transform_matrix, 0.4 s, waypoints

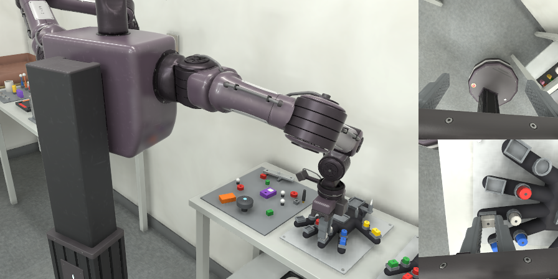R 258 -515 71, 0 -1 -100, 99 -14 0, 18. L 422 288 315, 0 -1 -100, 39 -92 0, 110. Base. Camera -678 -684 747, 79 45 -41, 50 -87 1
right matrix: 0.143 0.990 0.002 0.258 0.990 -0.143 -0.007 -0.515 -0.006 0.003 -1.000 0.071; gripper: 0.018
left matrix: 0.922 0.388 -0.001 0.422 0.388 -0.922 -0.006 0.288 -0.003 0.005 -1.000 0.315; gripper: 0.110
base: 0.000 0.000 0.000

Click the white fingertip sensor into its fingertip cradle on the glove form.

right matrix: 0.149 0.989 0.005 0.257 0.989 -0.149 0.002 -0.513 0.002 0.004 -1.000 0.063; gripper: 0.000
left matrix: 0.926 0.379 -0.001 0.425 0.379 -0.926 -0.003 0.287 -0.002 0.003 -1.000 0.315
base: -0.001 -0.001 0.000
